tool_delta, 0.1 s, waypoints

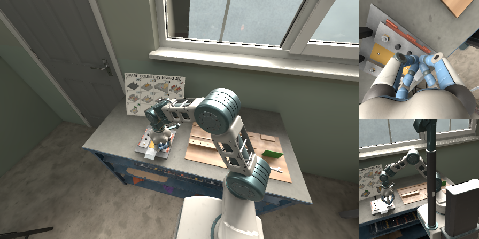R -98 664 397, 0 100 0, -39 0 -92, 6, tips 0 -12 158, 13 0 158, 0 13 158, -13 0 158. Base. Camera 729, 0 74 67, 100 0 0

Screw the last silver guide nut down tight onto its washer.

R500500500500500443499t500500500i499500499m500499499r501500499 B500500500
